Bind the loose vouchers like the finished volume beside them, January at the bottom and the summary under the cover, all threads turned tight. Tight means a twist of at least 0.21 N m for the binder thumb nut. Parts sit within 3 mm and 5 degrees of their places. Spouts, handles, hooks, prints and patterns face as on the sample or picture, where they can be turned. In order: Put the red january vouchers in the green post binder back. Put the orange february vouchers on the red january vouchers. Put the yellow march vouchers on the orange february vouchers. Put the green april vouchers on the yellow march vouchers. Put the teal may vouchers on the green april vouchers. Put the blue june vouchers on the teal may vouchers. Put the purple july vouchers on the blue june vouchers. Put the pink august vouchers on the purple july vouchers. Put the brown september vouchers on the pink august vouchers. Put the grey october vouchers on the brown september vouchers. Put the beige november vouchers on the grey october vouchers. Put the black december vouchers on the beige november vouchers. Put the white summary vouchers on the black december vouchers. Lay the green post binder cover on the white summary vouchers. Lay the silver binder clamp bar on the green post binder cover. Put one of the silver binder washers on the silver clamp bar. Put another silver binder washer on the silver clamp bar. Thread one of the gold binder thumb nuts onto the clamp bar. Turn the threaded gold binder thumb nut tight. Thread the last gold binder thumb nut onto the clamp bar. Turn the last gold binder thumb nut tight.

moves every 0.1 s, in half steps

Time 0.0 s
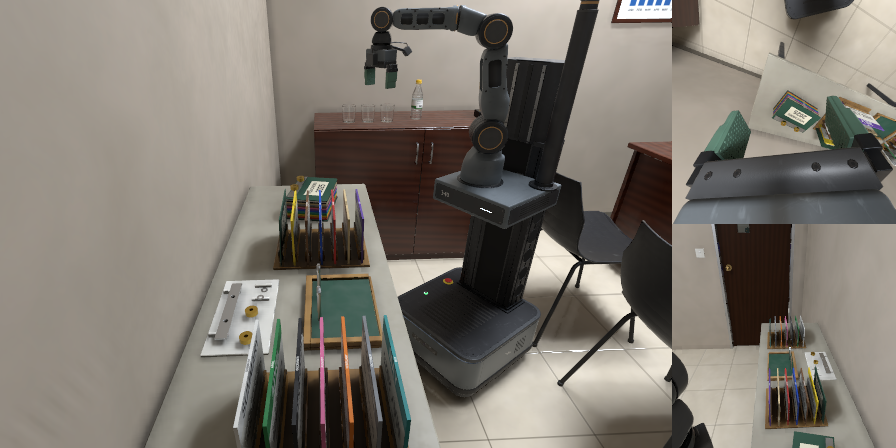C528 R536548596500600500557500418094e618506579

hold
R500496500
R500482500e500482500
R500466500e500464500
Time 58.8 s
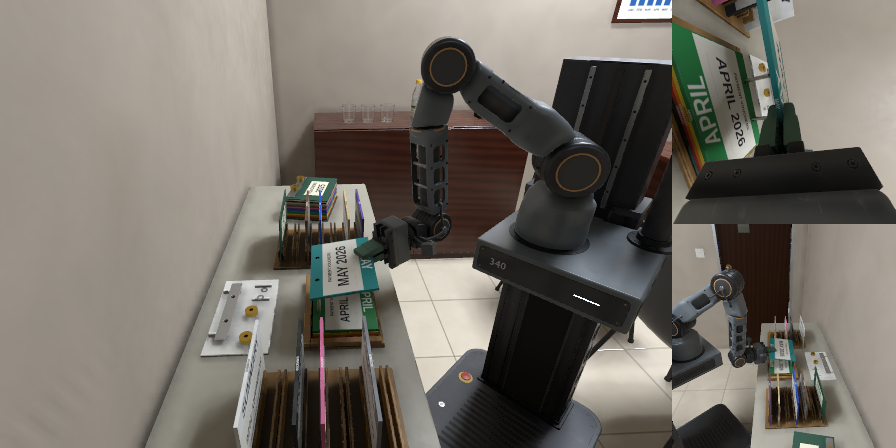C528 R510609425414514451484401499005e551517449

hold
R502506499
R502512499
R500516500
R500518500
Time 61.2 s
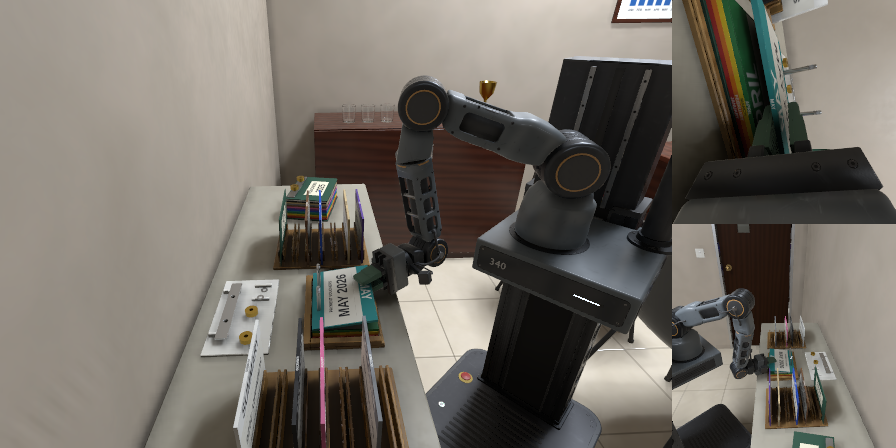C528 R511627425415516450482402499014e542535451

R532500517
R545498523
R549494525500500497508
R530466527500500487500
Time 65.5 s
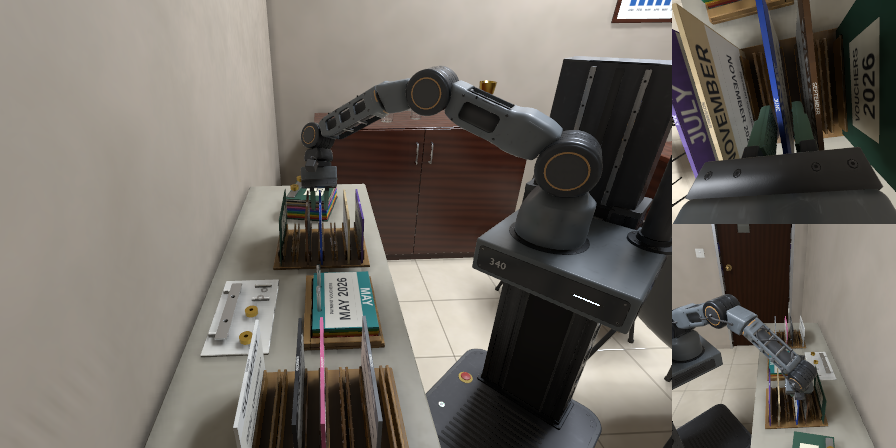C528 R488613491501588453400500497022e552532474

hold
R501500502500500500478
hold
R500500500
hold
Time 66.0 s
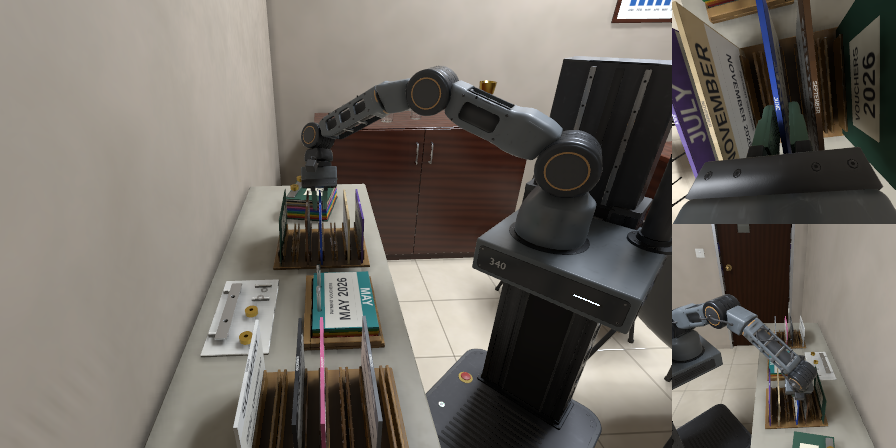C528 R488613491501588452400500497010e552532474

hold
hold
R499496498
R499478496
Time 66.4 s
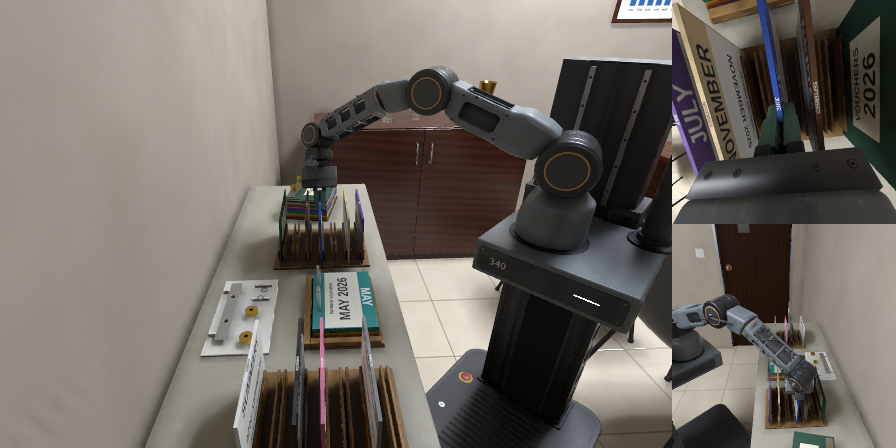C528 R488612491502588453400500497005e552532474

R500454490
R502426483
R501404479
R501392476500500500500
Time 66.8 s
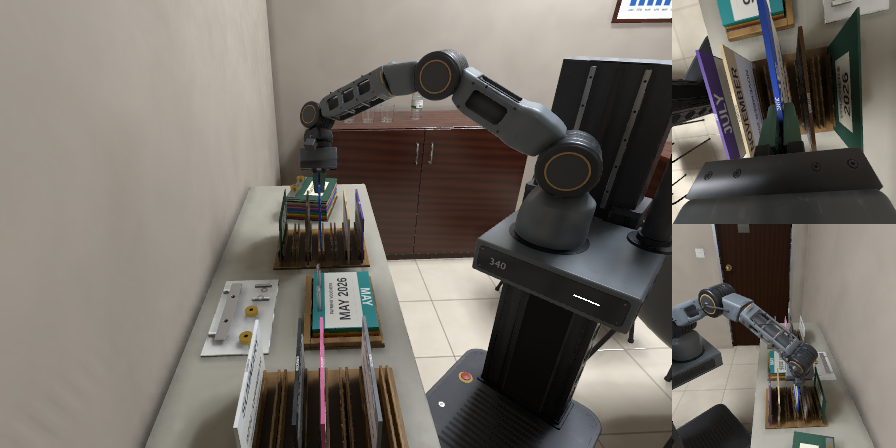C528 R488596487501588453400500497005e555524471

R503394472500500500500
R509404461499500508500
R516422453500500518500
R522458445499500530500
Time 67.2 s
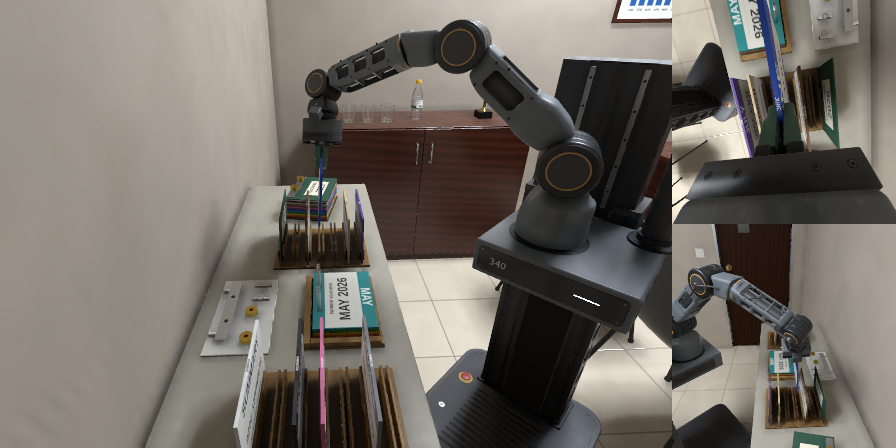C528 R490578479493588453401490497005e563510464

R527494441498500535500
R530514442498500538500
R531518443498500538500
R529522445498500538500
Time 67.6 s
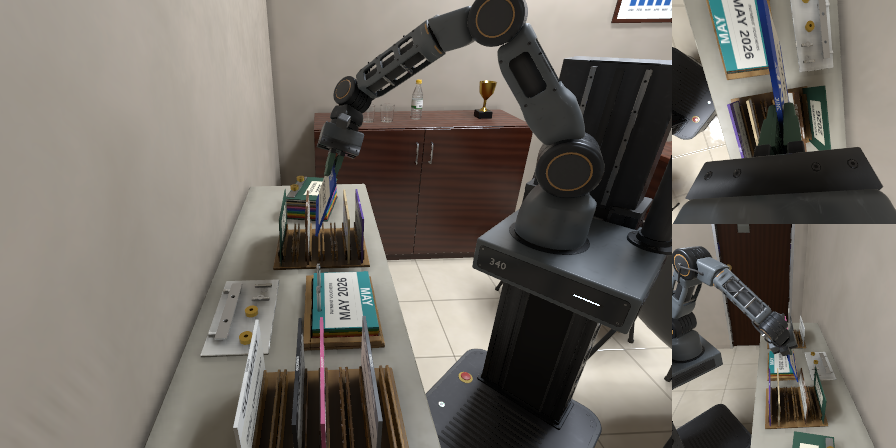C528 R496580467469582452407463497005e575497457

R528524443498500538500
R525526443498498538500
R525528443498498538500
R524530444498500538500
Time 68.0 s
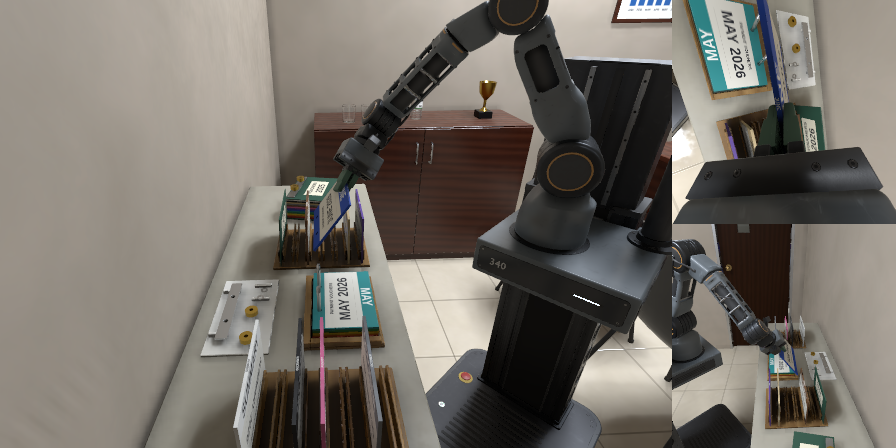C528 R501586455448570451421439498005e582492452

R523530442499500540500
R520532442499500540500
R517536442499500540500
R517538445499500540500
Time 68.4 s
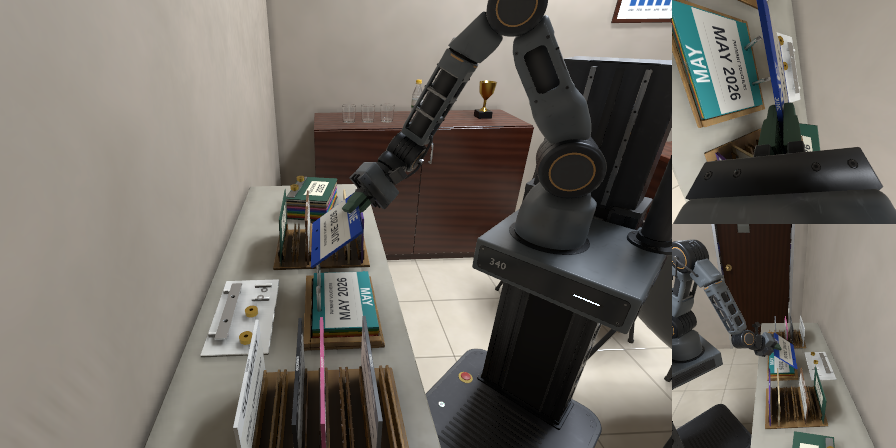C528 R506593442430552451441419498005e580493451

R517540445499500540500
R514542447497500541500
R512542449499500540500
R510542453501500538500
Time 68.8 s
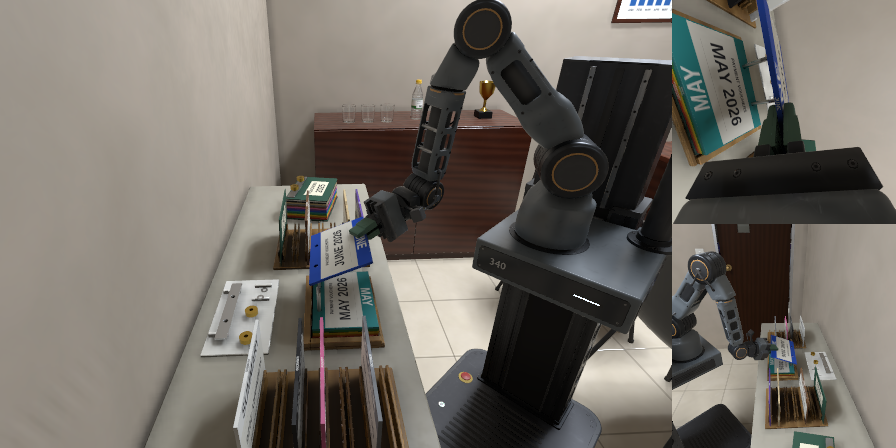C528 R509602431418530451466406499005e566502451

R509540454499500537500
R506534464499500530500
R504522476500500518500
R503510487500500510500
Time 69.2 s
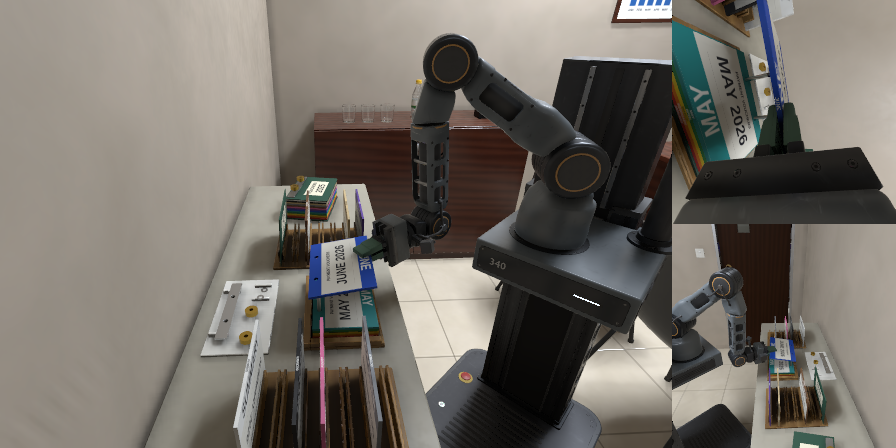C528 R510608425414515451483401499005e552515449

hold
hold
hold
R503502500
R504506499
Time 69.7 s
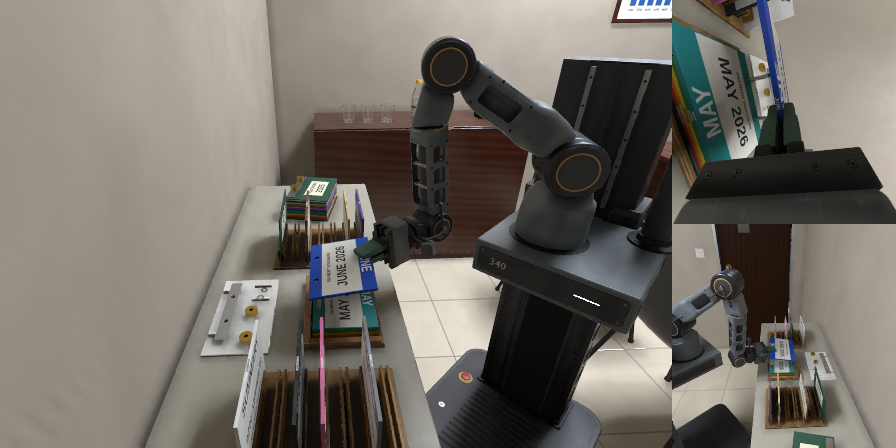C528 R510609424414514451484401499005e551517449

R504508499
R502508499
R500510500
R500516500
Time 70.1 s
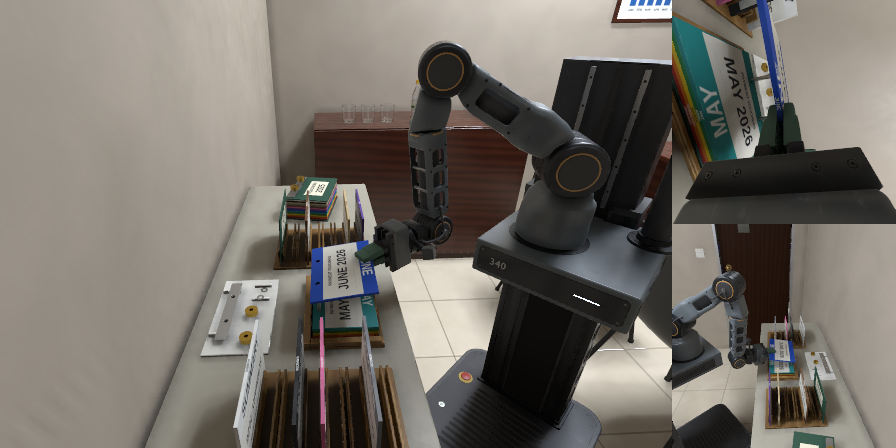C528 R510611424414514451484401499005e550519449

R500526500500498500500
R500536500499498498500
R498548501500500497500
R498554501
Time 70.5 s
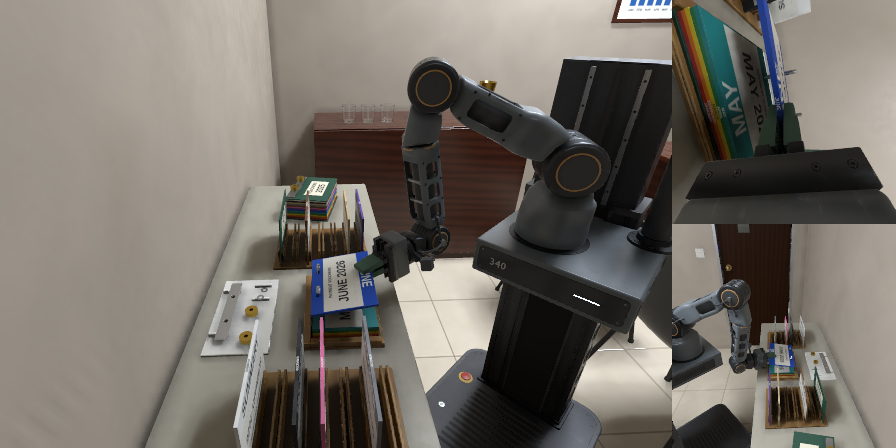C528 R510620424414515450483401499005e546526450

R500546500500500497500
R500532500
R500514500
R500504500
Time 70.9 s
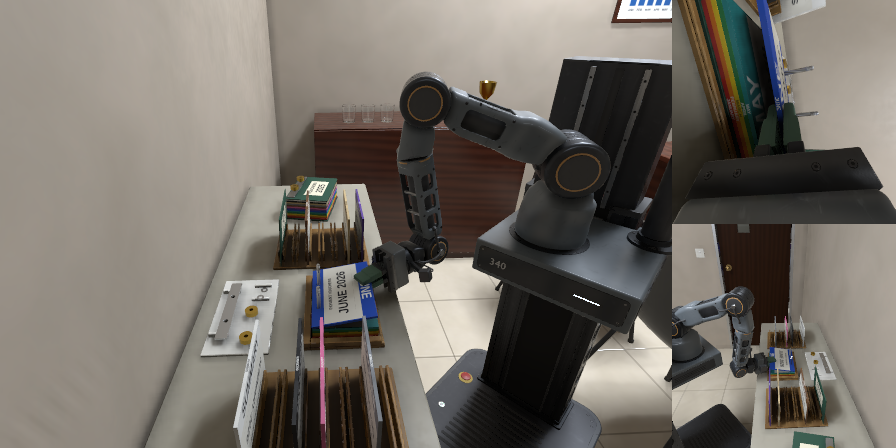C528 R510625424415516450482402499005e543533450

hold
hold
R500500500500500500510
R500500500500500500509
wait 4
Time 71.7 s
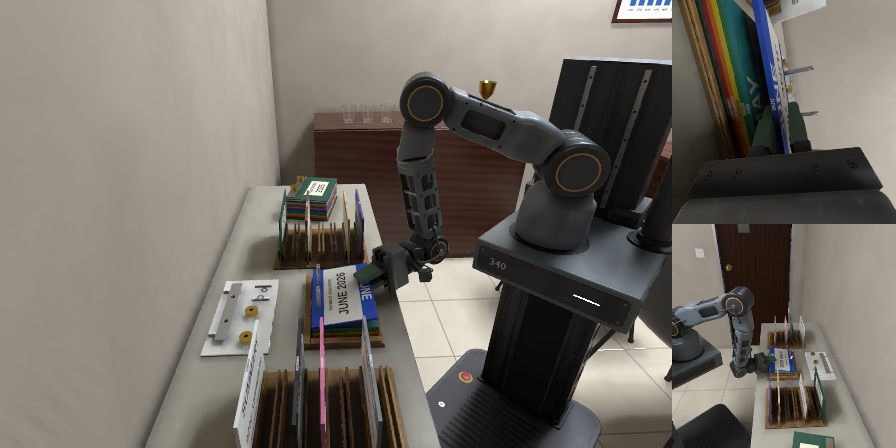C528 R510625424415516450482402499014e543533450

R509500505
R526500512
R539500519
R550498523
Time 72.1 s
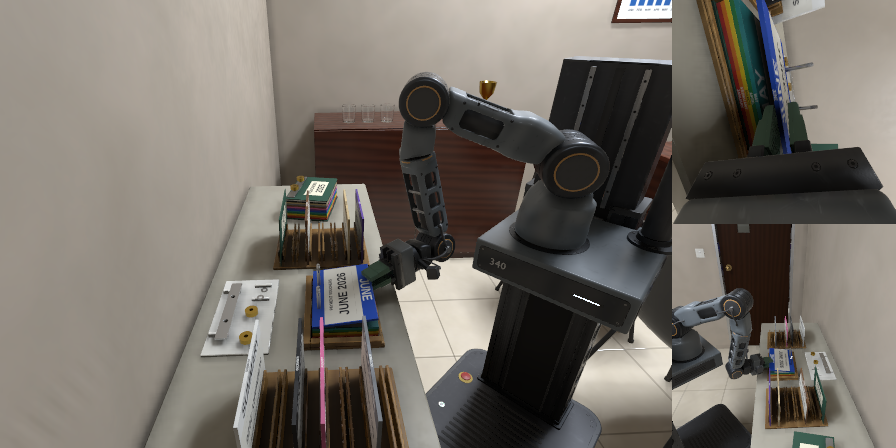C528 R516625427415516450482402499014e543533454

R543480527501500494508
R521448529502500483500
R500426534501500473500
R488424549500500466500
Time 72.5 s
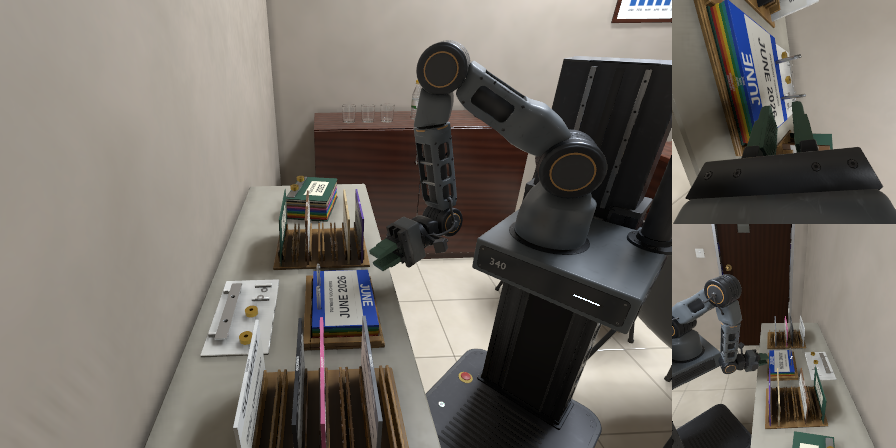C528 R520614434418528451468405499022e553519460

R484430562501500463500
R484434568502500462500
R484442565502500462500
R487450563501500460500
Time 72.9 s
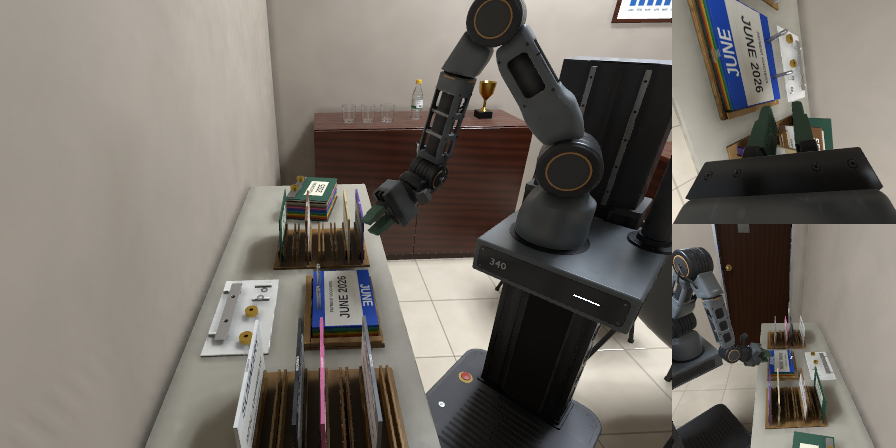C528 R517601448429550451444417498022e575498458

R487460563501502460500
R490468560502502462500
R493478558502500462500
R495486556501500460500
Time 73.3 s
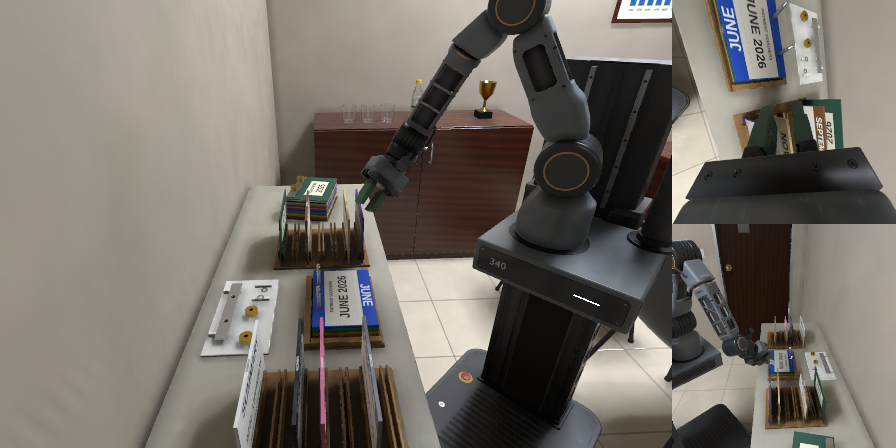C528 R515595460445568452423436497022e584492456

R496492555501500460500
R498498551501500460500
R499502550501500460500
R499504550499500462500
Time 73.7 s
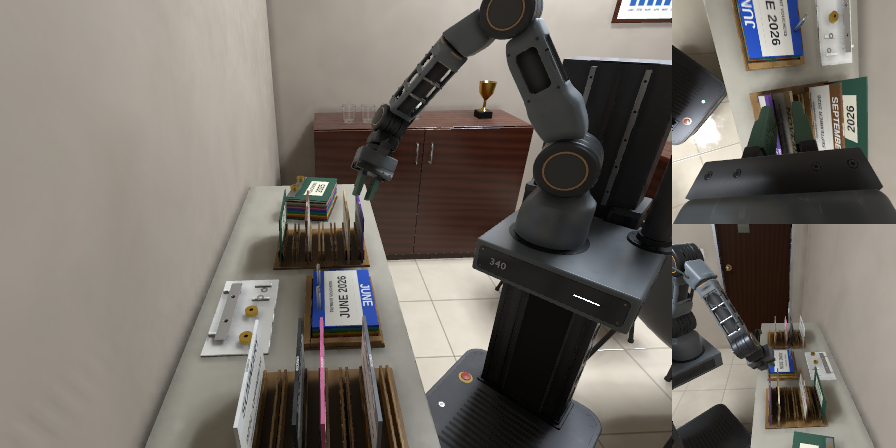C528 R514594471466581452409460497022e582494459

R501504551501500463500
R501504551502500462500
R499508555502502462500
R498516561501502463500
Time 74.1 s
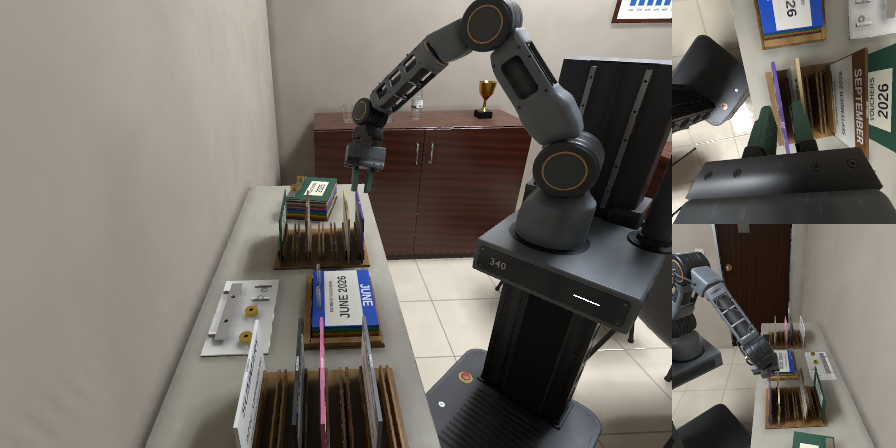C528 R514596483489587453401486497022e575500465

R500520560500500469500
R498520548501500479500
R497516531501500489500
R499508514
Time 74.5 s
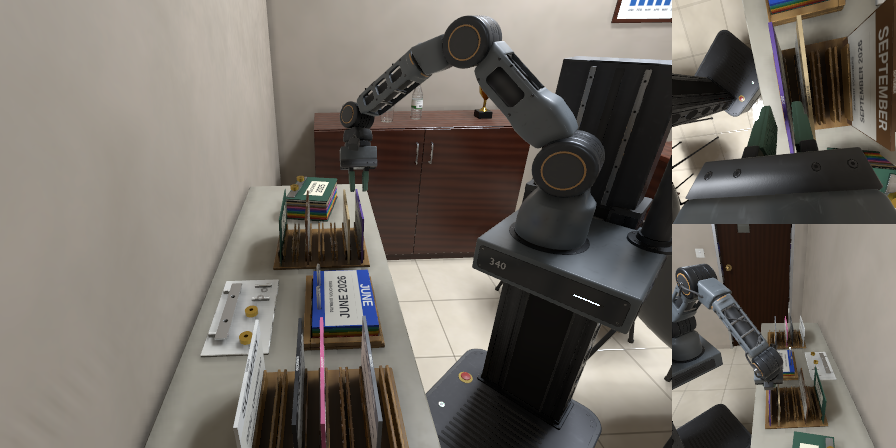C528 R514600492501588453400500497022e569508471

hold
R502500499500500500500
hold
R500510500
R500526500
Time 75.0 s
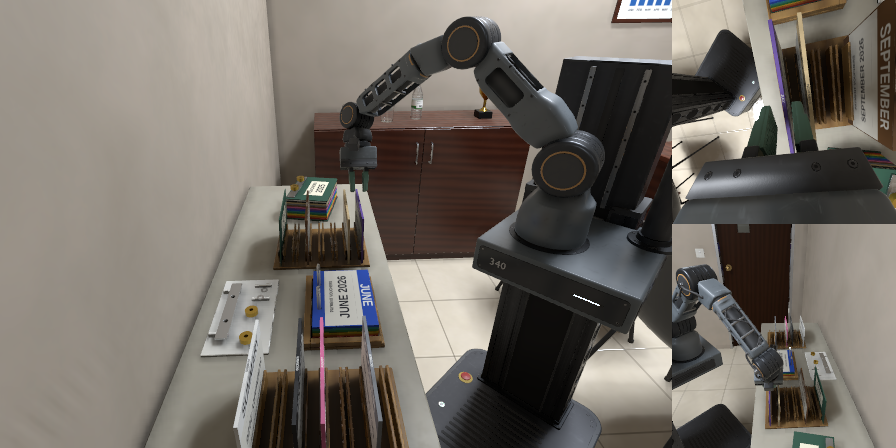C528 R514600492501588453400500497022e569509472

R500540500
R500548500
R500546500
R500538500
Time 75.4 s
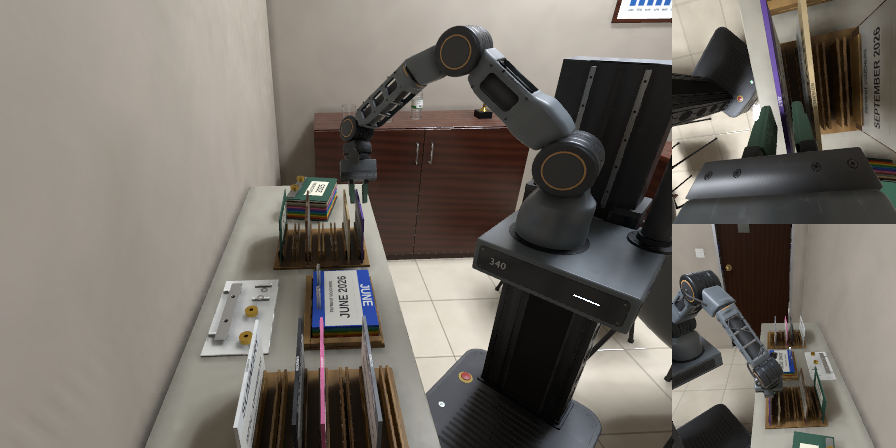C528 R514609492502588452400500497022e566513474

R500524500
R500510500
hold
R500500500
R500500500500500500478
hold
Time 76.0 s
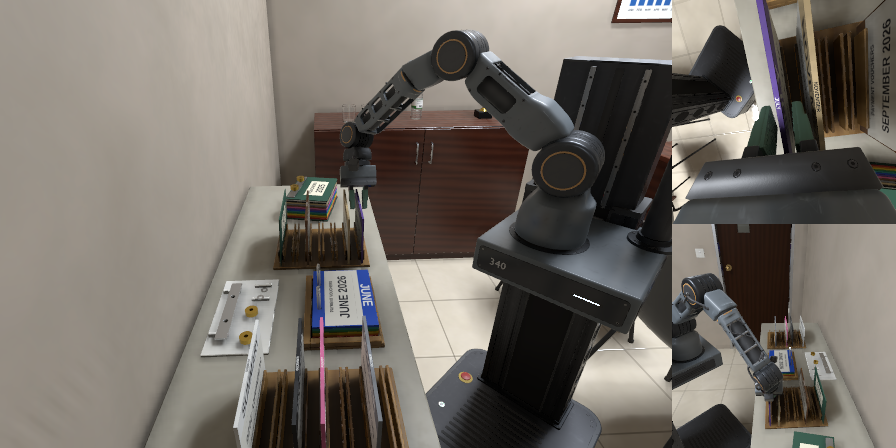C528 R514613492501588453400500497022e565515475

hold
hold
hold
hold
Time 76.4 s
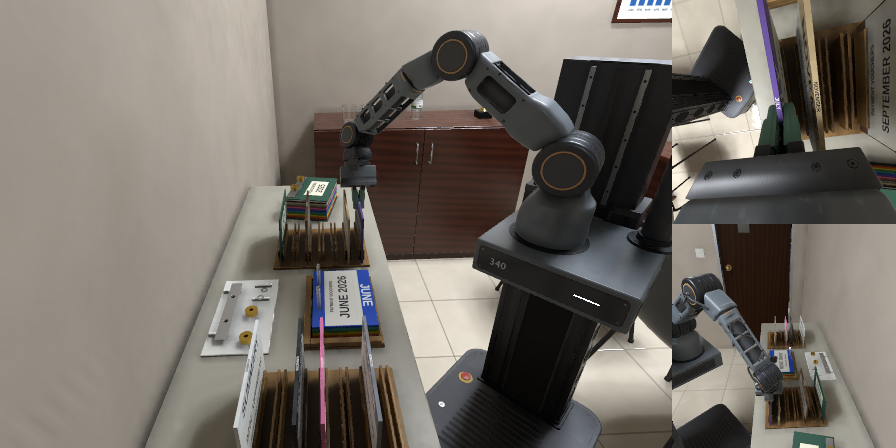C528 R514613492501588452400500497005e565515475

hold
hold
R501490494
R500470487
R501442479
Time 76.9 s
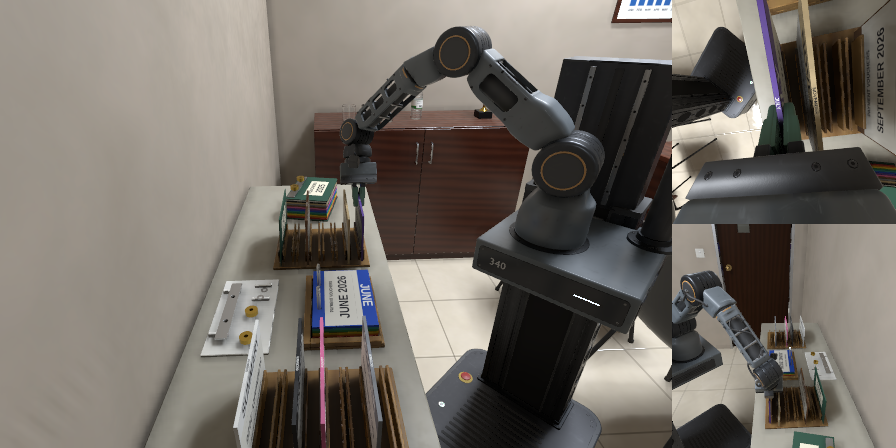C528 R514609490502588453400500497005e566513474

R503416469
R504400463
R503394459
R502396455500500503500
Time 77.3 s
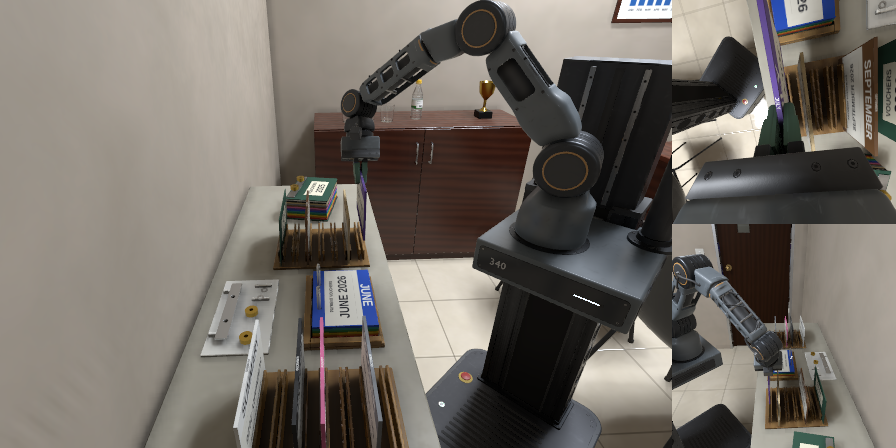C528 R514588482501588453400500497005e573502465

R503404451499500511500
R503428451499500521500
R503466453499500530500
R500494456498500535500
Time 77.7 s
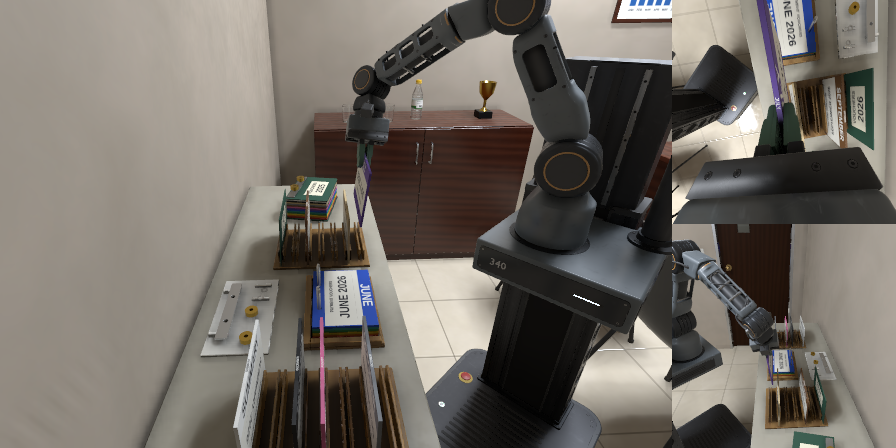C528 R515576472486587453402483497005e584492456

R501504457496500539500
R501508457497500541500
R500510459499500540500
R500512459499500540500
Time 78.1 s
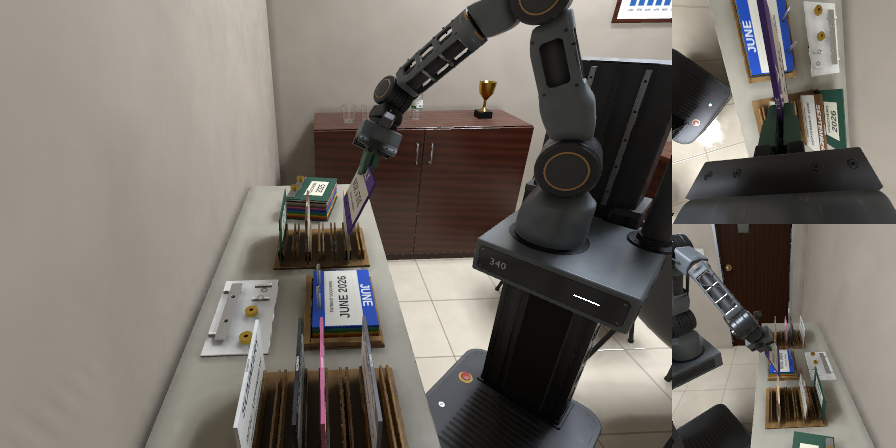C528 R515578463461579452411455498005e591488451

R500514459499500540500
R497516458499500540500
R494518458499498540500
R493522457499498540500
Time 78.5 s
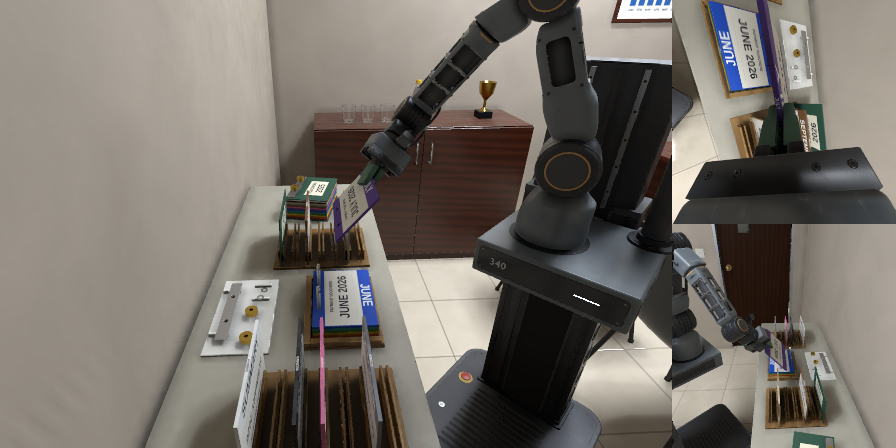C528 R514582454441564451427431498005e594487449

R493526454497500541500
R492534450496500539500
R491542445497500541500
R490552441499500540500
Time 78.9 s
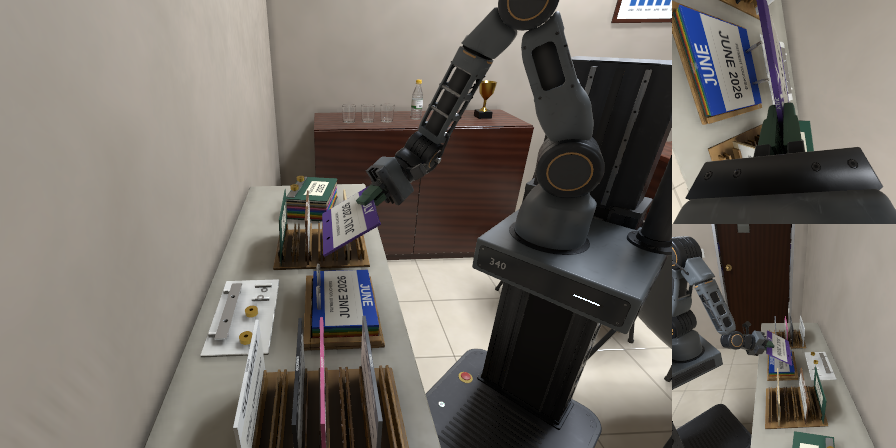C528 R513590443425544451450414499005e585490451

R491560435499500540500
R490566431499500540500
R490568431499500540500
R492562440500500534500
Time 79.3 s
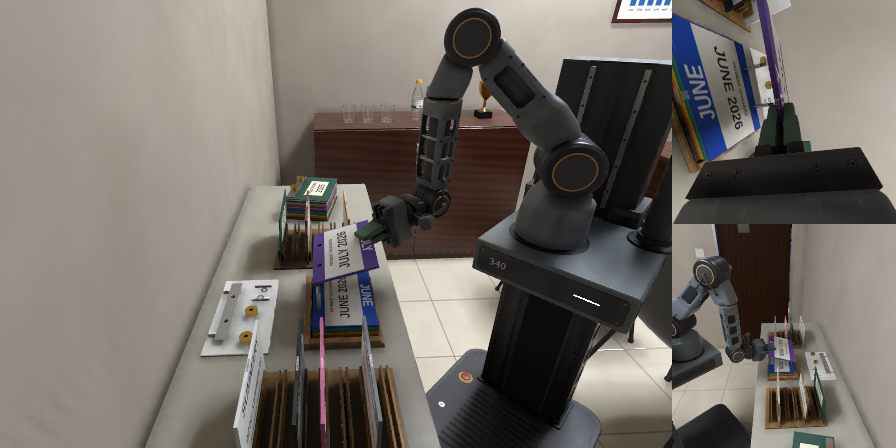C528 R511604429416522451475403499005e562505452

R494546455499500524500
R497526474500500516500
R498510488
hold
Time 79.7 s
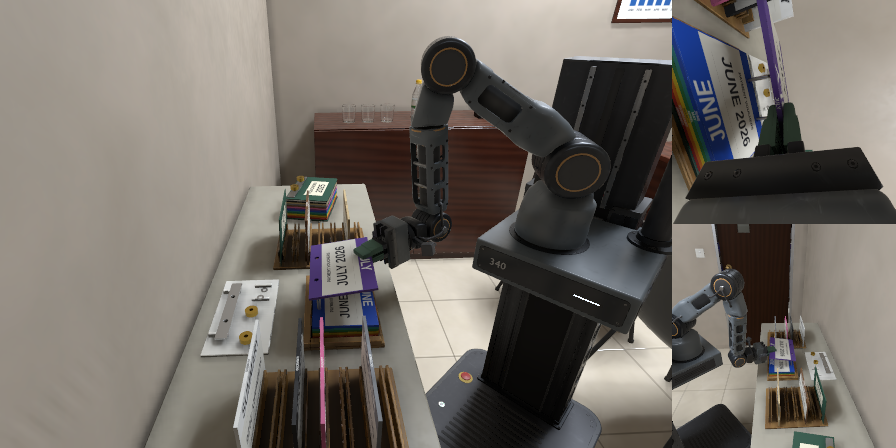C528 R510609424414514451484401499005e551517449

hold
R503506500
R503512500
R502516499
R500516500
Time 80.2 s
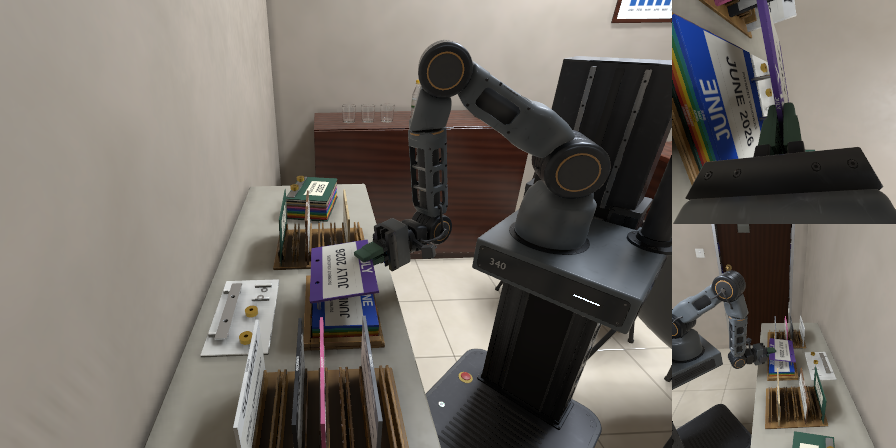C528 R510611424414514451484401499005e550519449

R500524500499500498500
R500532500500500497500
R500544500
R500550500500500497500
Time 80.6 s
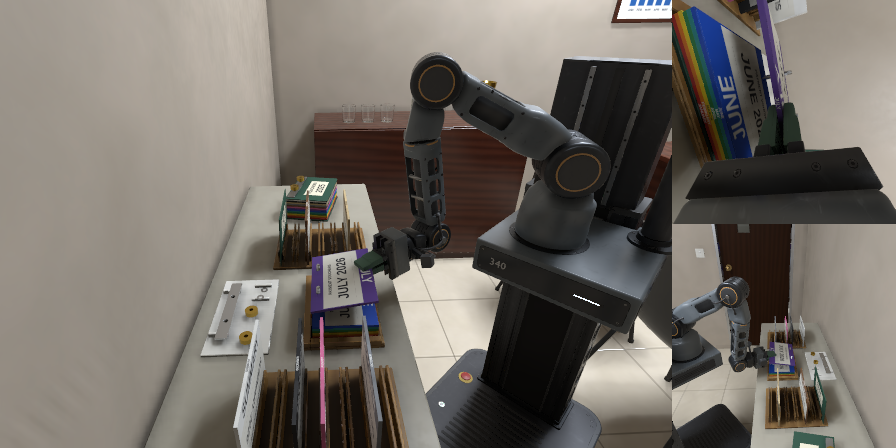C528 R510617424414515451483401499005e546525450

R498542501
R498528501
R500514500
hold
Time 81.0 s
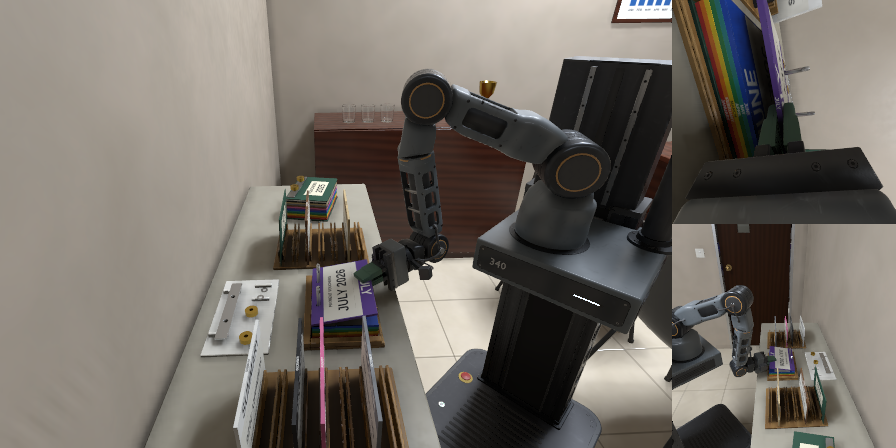C528 R510624424415516450482402499005e543532450

hold
R500500500
R500500500500500500510
R500500500500500500509
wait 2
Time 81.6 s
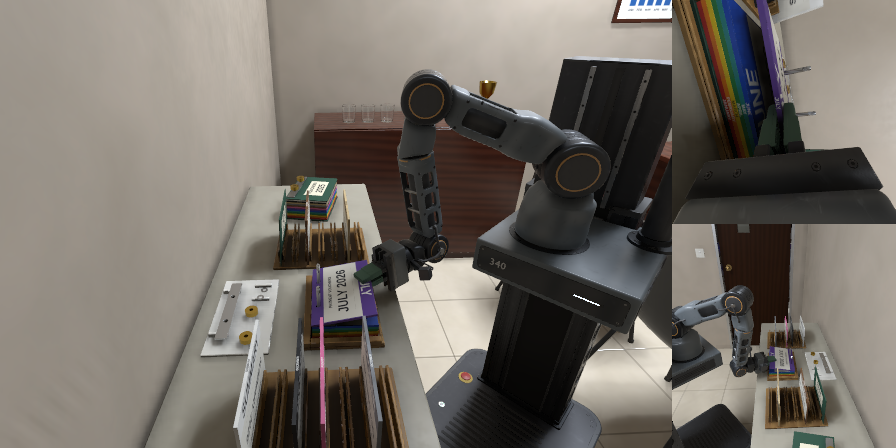C528 R510624424415516451482402499009e543532450

hold
hold
R503500500
R518500509
R534500516
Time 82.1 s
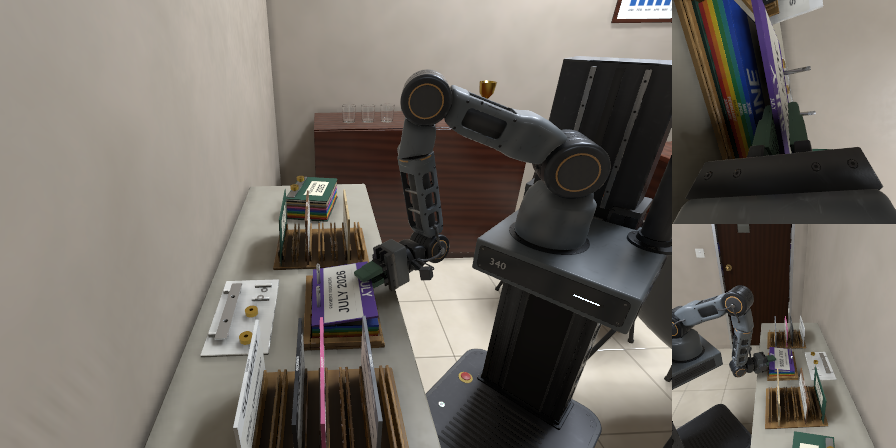C528 R512624425415516450482402499014e543532451

R546498524
R548492523500500497508
R525464508500496487500
R493436485498492476500
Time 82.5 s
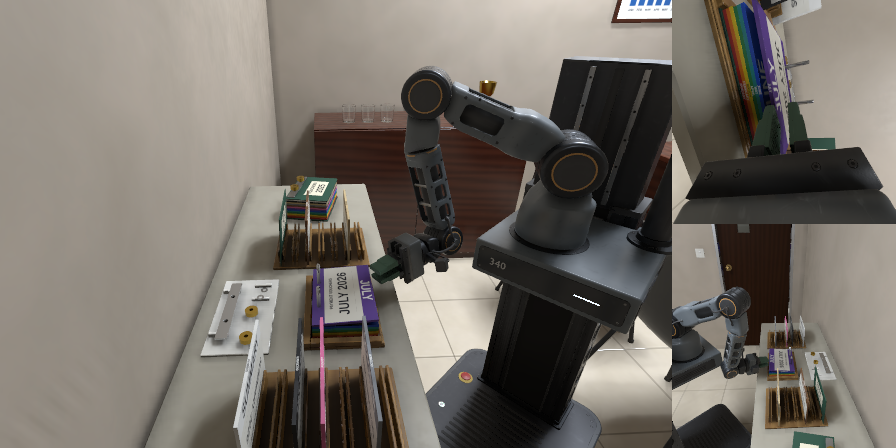C528 R520621429416519450478402499014e547528458

R464430460497490468500
R447436445496490464500
R439440439496490464500
R438442437496490464500
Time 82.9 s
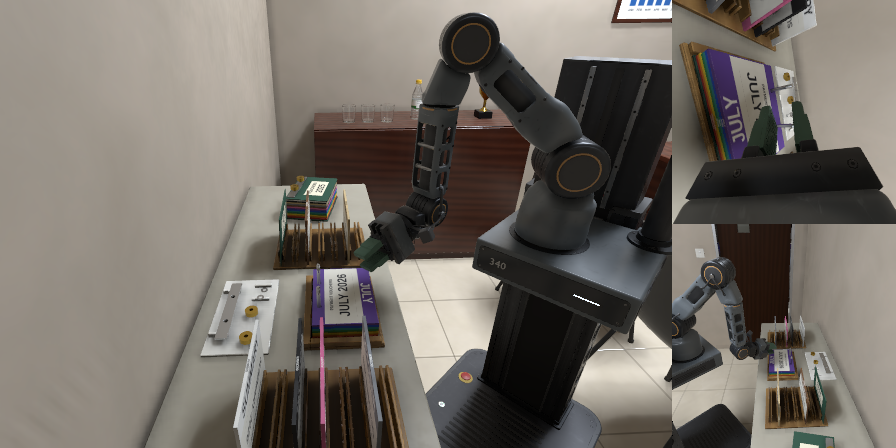C528 R510608419426537443455411499022e561505444

R442448436497490461500
R448454434498492460500
R458462433501494460500
R464470431502496462500
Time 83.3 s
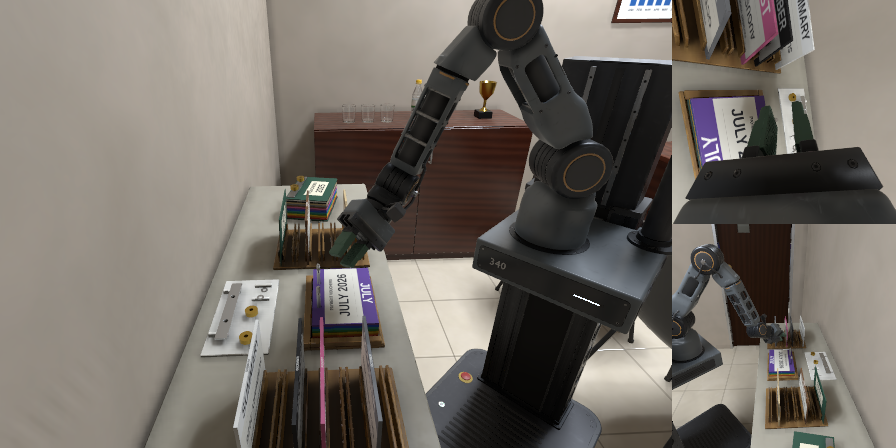C528 R499598405443555439433426497022e570497436

R471480430502498462500
R477486428504500461500
R484492427507502461500
R490496428507504461500
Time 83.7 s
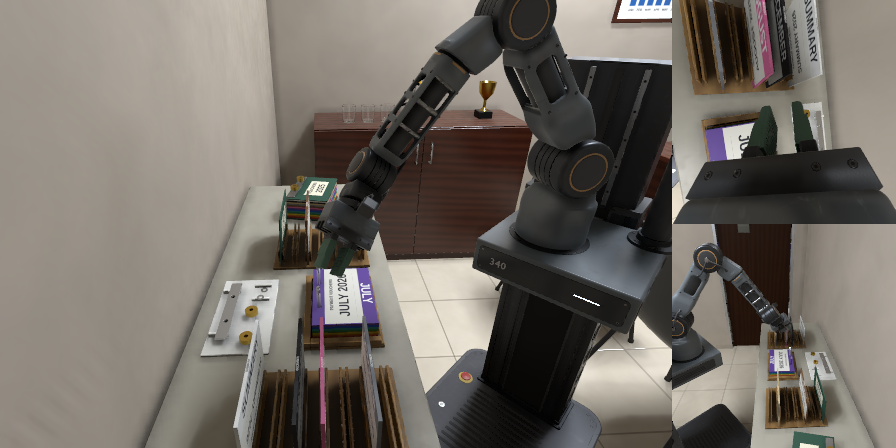C528 R494594390461570441415448494022e571497429

R494504427509504461500
R497506427509504461500
R500508428509506461500
R500508428509506461500
